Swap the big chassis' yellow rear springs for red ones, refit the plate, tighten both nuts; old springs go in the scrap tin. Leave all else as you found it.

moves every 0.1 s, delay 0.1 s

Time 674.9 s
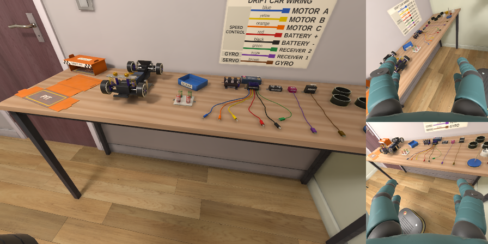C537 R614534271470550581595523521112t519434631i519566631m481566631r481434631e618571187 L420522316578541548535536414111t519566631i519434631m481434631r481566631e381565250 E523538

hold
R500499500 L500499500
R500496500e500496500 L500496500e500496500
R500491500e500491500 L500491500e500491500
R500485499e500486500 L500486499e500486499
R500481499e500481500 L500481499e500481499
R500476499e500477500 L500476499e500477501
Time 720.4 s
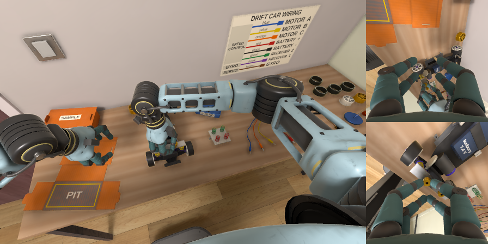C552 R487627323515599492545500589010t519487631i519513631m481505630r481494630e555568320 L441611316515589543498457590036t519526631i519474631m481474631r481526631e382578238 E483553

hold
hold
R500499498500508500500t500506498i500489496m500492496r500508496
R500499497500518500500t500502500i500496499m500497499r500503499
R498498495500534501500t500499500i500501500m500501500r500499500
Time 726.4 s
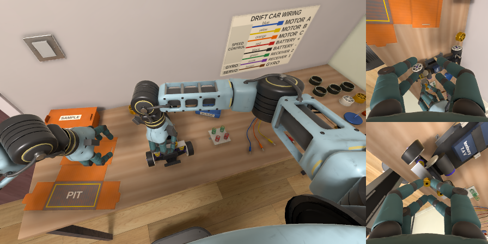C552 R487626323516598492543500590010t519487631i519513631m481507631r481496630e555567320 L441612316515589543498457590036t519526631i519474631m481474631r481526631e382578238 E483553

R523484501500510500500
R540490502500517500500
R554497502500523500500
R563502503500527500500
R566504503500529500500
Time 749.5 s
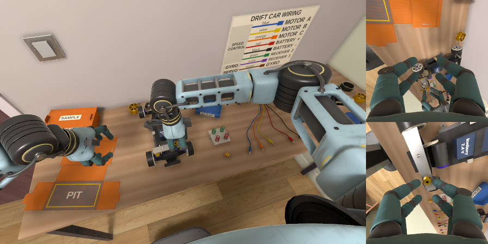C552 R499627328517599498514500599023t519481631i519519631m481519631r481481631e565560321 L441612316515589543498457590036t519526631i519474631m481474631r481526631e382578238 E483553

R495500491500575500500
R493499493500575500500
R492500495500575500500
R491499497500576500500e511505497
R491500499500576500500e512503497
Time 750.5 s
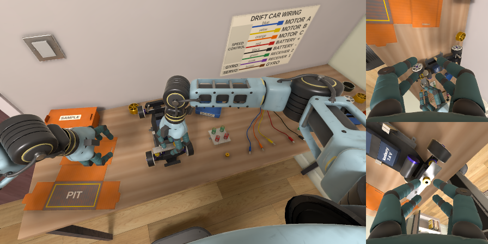C552 R492627325488599488570500429023t519481631i519520631m481519631r481480631e573566318 L441612316515589543498457590036t519526631i519474631m481474631r481526631e382578238 E483553

R498500508500575500500
R500500509500576500500
R502500509500576500500t500504500i500495500m500495500r500505500
R505500508500576500500
R506501507500574500500t500504500i500495500m500495500r500505500e493507500
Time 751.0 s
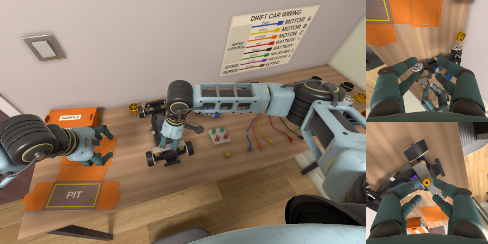C552 R491627330484599505467500406021t519482631i519519631m481518631r481481631e575569316 L441612316515589543498457590036t519526631i519474631m481474631r481526631e382578238 E483553

R507502505501569500500t500504500i500495500m500495500r500505500e492507500
R507502504501560500500t500504500i500495500m500495500r500505500e491507500
R505502502501540500500t500499500i500500499m500495500r500505500e493505500
Rm500495500r500505500e497503500
Rm500495500r500505500
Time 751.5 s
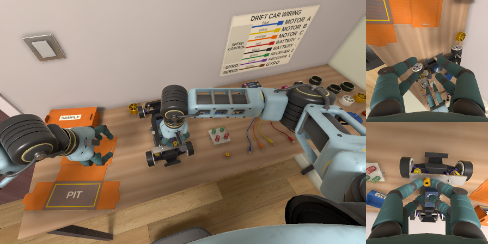C552 R493627333495598517404500471013t519485631i519514631m481511631r481489631e572572316 L441611316515589543498457590036t519526631i519474631m481474631r481526631e382578238 E483553

R501500499500501500500m500495500r500505500
Rt500502500i500499500m500498499r500502499
Rt500505498i500493498m500493496r500506496
R501500500500498501500t500505498
R499500499500485501500t500503499i500495499m500495498r500504498
R497500498500468500500t500504499i500495499m500495498r500505498
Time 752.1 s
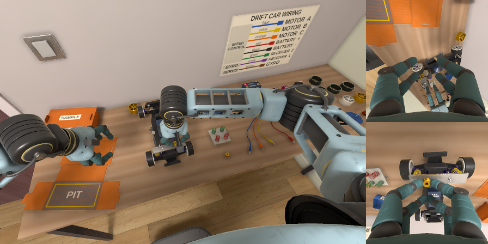C552 R494628333496598517403500476012t519486631i519514630m481506630r481493630e572572316 L441611316515589543498457590036t519526631i519474631m481474631r481526631e382578238 E483553

R495500496500450500500i500494498
R494500494500439500500t500504499i500492498m500493497r500507498
R495499493500432500500t500505498i500491496m500492496r500508496
R496499492500430501500t500506498i500490497m500491496r500510496
R498500491500429501500t500507497i500489496m500489495r500511495
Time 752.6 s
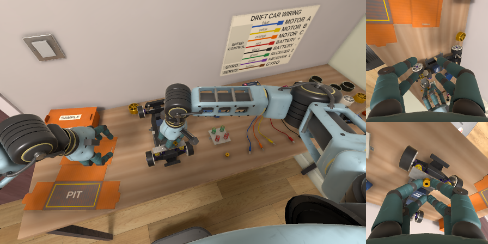C552 R491628331486599510440500420011t519486631i519513630m481506630r481493630e575570316 L441611316515589543498457590036t519526631i519474631m481474631r481526631e382578238 E483553

R499500490500429501500t500508497i500488495m500488494r500512495
R502500490500429500500e496490504
R503499490500429500500e493492504
R505499491500429501500e492493504
R507500492500429501500
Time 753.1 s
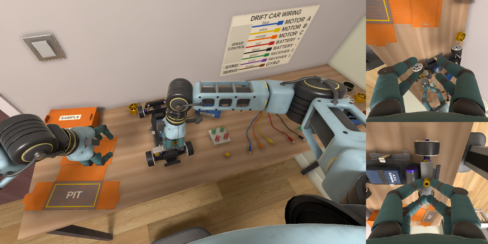C552 R491628327484599493539500408010t519486630i519513630m481505630r481494630e574567317 L441611316515589543498457590036t519526631i519474631m481474631r481526631e382578238 E483553

R508500494500429501500
R509499495500429500500
R510499497500429500500
R510500499500429500500
R510500501500429501500
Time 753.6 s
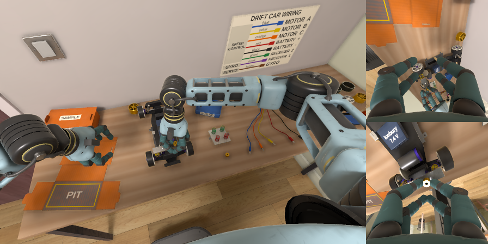C552 R494628324498598482599500488010t519486630i519513630m481505630r481494630e570565319 L441611316515589543498457590036t519526631i519474631m481474631r481526631e382578238 E483553

R509500502500429501500
R508499504500429500500
R507499506500429500500
R506499507500429500500
R504500508500429500500
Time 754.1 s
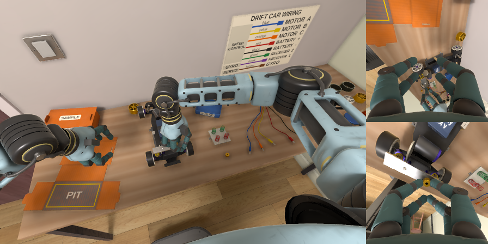C552 R498628326514598489560500580011t519486630i519513630m481505630r481494630e565562320 L441612316515589543498457590036t519526631i519474631m481474631r481526631e382578238 E483553

R502500508500429500500
R500500508500429500500i501487494r500511494
R498499508500429500500
R497499507500430500500
R495499506500433500500
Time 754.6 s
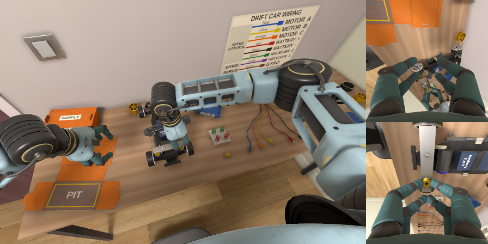C552 R499628330516598507461500592010t519487630i519513630m481505630r481494630e565559321 L441612316515589543498457590036t519526631i519474631m481474631r481526631e382578238 E483553

R495499504500439500500
R496498503500451500500
R497497502500464500500
R499497500500480500500
hold
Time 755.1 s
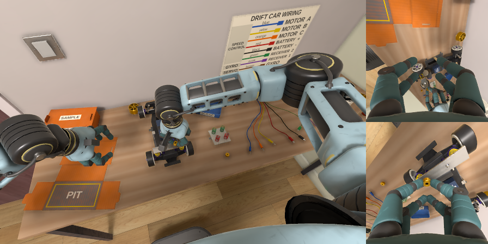C552 R496627333506598517406500533010t519487630i519513630m481505630r481494630e567556321 L441611316515589543498457590036t519526631i519474631m481474631r481526631e382578238 E483553

hold
hold
R500495500500500500500
R502490499500501500500
R510485499500508500500t500507498i501487495e509491499
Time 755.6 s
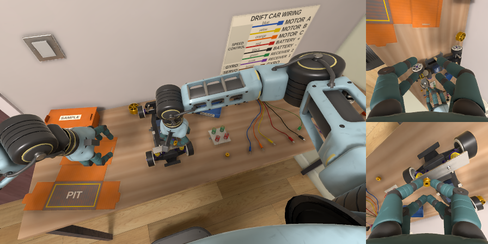C552 R496627333505598517403500526010t519486630i519513630m481505630r481494630e568555321 L441611316515589543498457590036t519526631i519474631m481474631r481526631e382578238 E483553

R521484498500518501500e518491497
R537490497500531500500e528494494
R549498496500542500500e534498491
R556503495500548500500
R557505495500551500500
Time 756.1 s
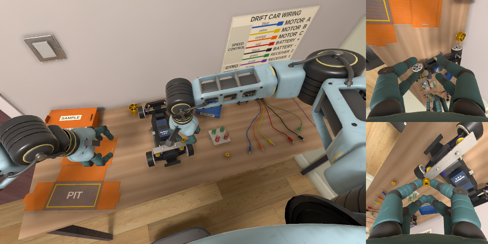C552 R506623332509599515415499553011t519486631i519512630m481505630r481494630e576553319 L441612316516589543498457590036t519526631i519474631m481474631r481526631e382578238 E483553

R555506494499551499500 L505500501499499500500
R552509492499552499500 L511502502497498501500
R546513492499552499500 L522505505494497501500
R540518492500552499500 L532508507491495502500
R532524493500551499500 L544511510488493502500
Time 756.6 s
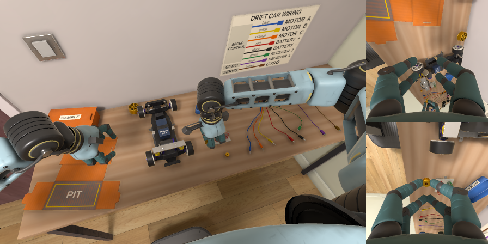C552 R529625329516599504475500597011t519486631i519512630m481505630r481494630e593554311 L444612317514590540496460591036t519526631i519474631m481474631r481526631e384580242 E483553

R524530492500551499500 L552513512486491503500
R515537492500551500500 L558515514485491503500
R507543492500551500500i501488495 L559515514484491503500
R501546493500550500500i501488495e495517501 L560515514484491503500e560498550
R497546493500546500500i501488495e492517502 L558514513485491503500e558490545
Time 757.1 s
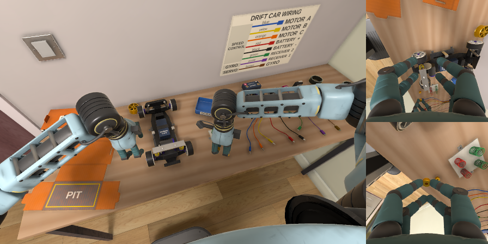C552 R538639325515598491549501587011t519486631i519512630m481505630r481494630e598559306 L465618322507597522486479597036t519526631i519474631m481474631r481526631e403586265 E483553

R496538495501537500500i501488495 L552513512486491503500
R497530496501526500500i501488495 L544511510489492502500
R498521497501514500500i501488495 L532508507492494501500
R498515498t500506498i501491496m500491496r500508496 L521505504495497500500
R499509499t500502500i500497499m500497499r500503499 L510502501
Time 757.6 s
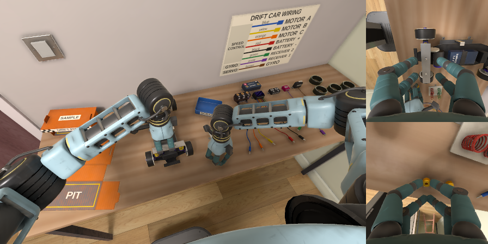C552 R537655323509598485585500552011t519486631i519512630m481505630r481494630e595566306 L486624326500600502475498597036t519526631i519474631m481474631r481526631e426583279 E483553

R499503499t500499500i500501500m500501500r500499500
R499499499t500497500i500503500m500503500r500497500 L500500499
R499498499t500494500i500504500m500505500r500495500
R500497499t500492500i500508500m500512500r500489500
Rt500496500i500505500m500512500r500489500 L499500499500499500500
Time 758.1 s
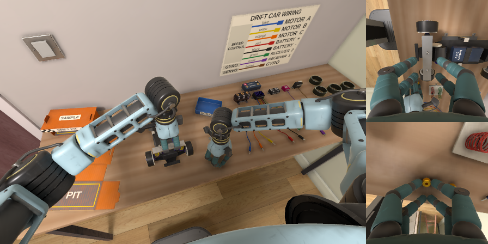C552 R537657324509598485586500551017t519482631i519516630m481509631r481491630e595567307 L489625327500600500474500597036t519526631i519474631m481474631r481526631e430582280 E483553

Rt500499500
Rt500501500i500500501r500496500
Rt500501500
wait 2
R499499498 L499499499
R498499498 L498499499
hold
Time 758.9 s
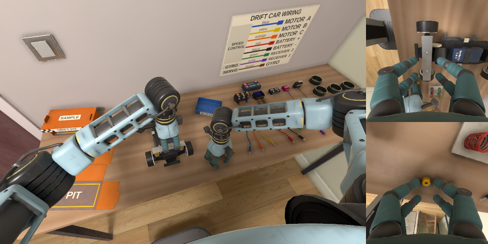C552 R537656324509598485586500551025t519479631i519520631m481520631r481480631e595566307 L489625327500600500473500596036t519526631i519474631m481474631r481526631e430582280 E483553

hold
hold
hold
L499503498
L499508498t500495500i500505500m500506500r500495500
L499513498
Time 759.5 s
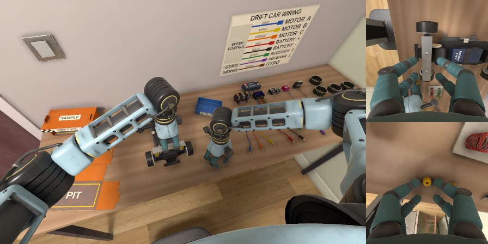C552 R536656323509598485586500551025t519479631i519520631m481520631r481480631e595566307 L489625327500600500473500596036t519526631i519474631m481474631r481526631e429582280 E483553

L500516498t500495500i500505500m500506500r500495500
L500515498500501500500t500495500i500505500m500506500r500495500
L499513498t500495500i500505500m500506500r500495500
L499508498t500495500i500505500m500506500r500495500
Lt500499500i500505500m500501500r500498500
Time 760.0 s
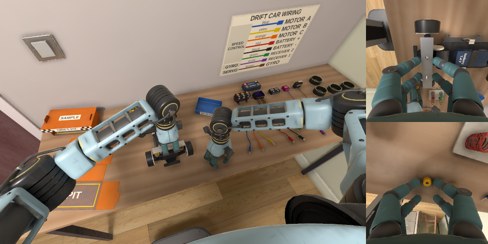C552 R536656323509598485586500551025t519479631i519520631m481520631r481480631e595567307 L489631327500600500474500597020t519518631i519481631m481483631r481518631e429584279 E483553

Lt500497499i500504499m500506498r500496499
Lt500492497i500511496m500513495r500488496
L499502499t500487495i500517493m500519492r500481492
Lt500487495i500518492m500520491r500480491
Lr500481492
L499501499
L499497499
L499493499
R499495499 L499487499
